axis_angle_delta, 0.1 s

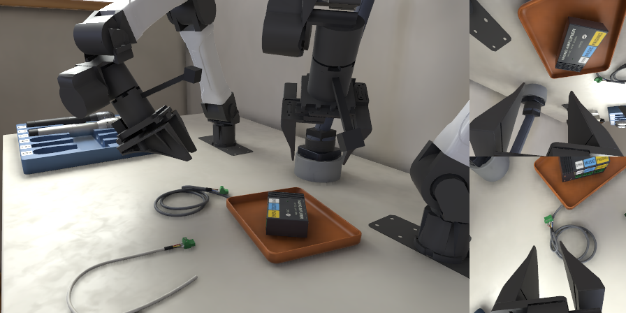R 281 -59 84, -42 28 -86, 62 79 -5, 40. L 153 141 111, -29 -36 -89, 75 -66 3, 75. Camera 535 490 277, -51 -80 -32, -84 54 1

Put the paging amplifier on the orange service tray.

done
